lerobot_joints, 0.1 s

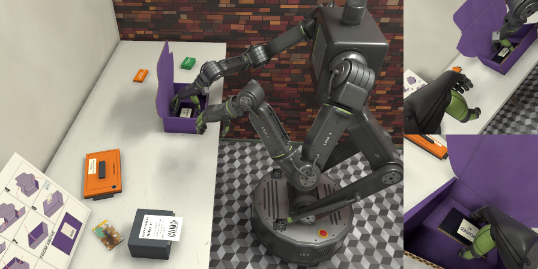R joints 51 6 -55 78 14 -79 52, 587 7 823, 2 2 -100, 100 1 2, 84, tips 14 0 124, 20 100 126, 4 99 125, -12 96 122, -28 96 106. L joints 23 34 1 127 44 -99 9, 451 260 952, 9 -3 -100, -95 30 -9, 52, tips 15 -13 124, 21 -80 125, 4 -80 125, -13 -80 122, -27 -83 109. Torso joints 395. Base. Camera 379 1098 1711, 10 -73 -68, -99 -11 -2
{"right_j1.pos": 50.6, "right_j2.pos": 5.9, "right_j3.pos": -55.4, "right_j4.pos": 77.6, "right_j5.pos": 14.1, "right_j6.pos": -79.1, "right_j7.pos": 52.3, "right_grip.pos": 88, "right_thumb_x.pos": 14.4, "right_thumb_y.pos": -0.2, "right_thumb_z.pos": 124.4, "right_index_x.pos": 20.4, "right_index_y.pos": 99.6, "right_index_z.pos": 126.2, "right_middle_x.pos": 3.6, "right_middle_y.pos": 98.5, "right_middle_z.pos": 125.4, "right_ring_x.pos": -12.3, "right_ring_y.pos": 95.8, "right_ring_z.pos": 121.8, "right_little_x.pos": -27.9, "right_little_y.pos": 96.2, "right_little_z.pos": 106.5, "left_j1.pos": 23.1, "left_j2.pos": 33.7, "left_j3.pos": 0.6, "left_j4.pos": 126.5, "left_j5.pos": 44.3, "left_j6.pos": -99.1, "left_j7.pos": 8.7, "left_grip.pos": 54, "left_thumb_x.pos": 14.5, "left_thumb_y.pos": -13.3, "left_thumb_z.pos": 124.0, "left_index_x.pos": 21.1, "left_index_y.pos": -80.5, "left_index_z.pos": 125.4, "left_middle_x.pos": 4.4, "left_middle_y.pos": -80.0, "left_middle_z.pos": 125.5, "left_ring_x.pos": -12.8, "left_ring_y.pos": -80.4, "left_ring_z.pos": 122.0, "left_little_x.pos": -27.3, "left_little_y.pos": -82.9, "left_little_z.pos": 109.1, "t1.pos": 395.0, "forward.pos": 0.0, "left.pos": 0.0, "turn_left.pos": 0.0}

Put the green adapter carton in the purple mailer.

{"right_j1.pos": 50.6, "right_j2.pos": 5.9, "right_j3.pos": -55.4, "right_j4.pos": 77.6, "right_j5.pos": 14.1, "right_j6.pos": -79.1, "right_j7.pos": 52.3, "right_grip.pos": 91, "right_thumb_x.pos": 14.6, "right_thumb_y.pos": -3.3, "right_thumb_z.pos": 124.2, "right_index_x.pos": 21.4, "right_index_y.pos": 100.6, "right_index_z.pos": 125.7, "right_middle_x.pos": 3.6, "right_middle_y.pos": 97.1, "right_middle_z.pos": 125.4, "right_ring_x.pos": -12.2, "right_ring_y.pos": 96.5, "right_ring_z.pos": 121.7, "right_little_x.pos": -28.0, "right_little_y.pos": 97.4, "right_little_z.pos": 106.5, "left_j1.pos": 23.1, "left_j2.pos": 33.7, "left_j3.pos": 0.6, "left_j4.pos": 126.5, "left_j5.pos": 44.3, "left_j6.pos": -99.1, "left_j7.pos": 8.7, "left_grip.pos": 54, "left_thumb_x.pos": 14.6, "left_thumb_y.pos": -13.2, "left_thumb_z.pos": 124.0, "left_index_x.pos": 21.1, "left_index_y.pos": -80.6, "left_index_z.pos": 125.4, "left_middle_x.pos": 4.4, "left_middle_y.pos": -80.2, "left_middle_z.pos": 125.5, "left_ring_x.pos": -12.8, "left_ring_y.pos": -80.6, "left_ring_z.pos": 122.0, "left_little_x.pos": -27.7, "left_little_y.pos": -82.3, "left_little_z.pos": 109.1, "t1.pos": 395.0, "forward.pos": 0.0, "left.pos": -0.1, "turn_left.pos": 0.0}
